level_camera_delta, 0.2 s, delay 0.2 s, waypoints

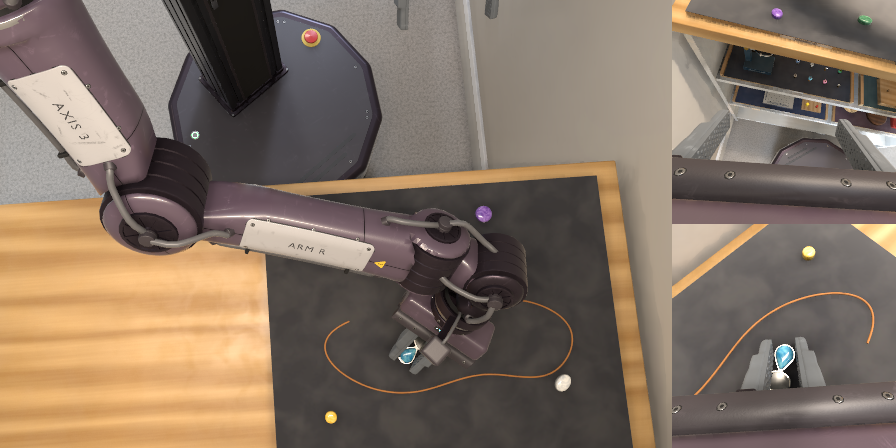R 109 810 -71, -35 79 -50, -82 -1 57, 22. L 157 732 376, 6 73 -68, -98 -8 -17, 110. Base. Camera 840, 2 99 13, 100 -2 0

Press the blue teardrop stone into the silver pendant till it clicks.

R498498500500500500478 L500500500 B500500500
